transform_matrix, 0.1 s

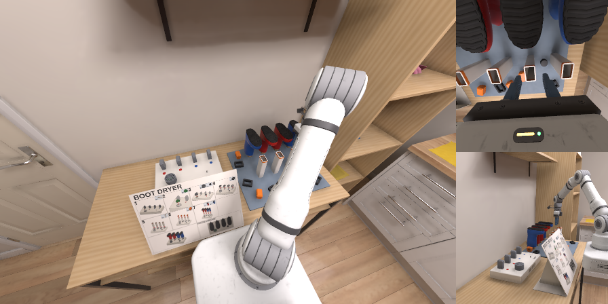R 471 -421 214, 0 1 -100, 0 -100 -1, 44. Base. Head -17 47. Camera 0 127 792, 65 -20 -73, -29 -96 0
matrix: 1.000 0.003 0.002 0.471 0.003 -1.000 0.006 -0.421 0.002 -0.006 -1.000 0.214; gripper: 0.044
base: 0.000 0.000 0.000
head: -0.297 0.821

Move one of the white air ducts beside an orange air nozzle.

matrix: 1.000 0.002 0.003 0.465 0.002 -1.000 0.000 -0.477 0.003 0.000 -1.000 0.208
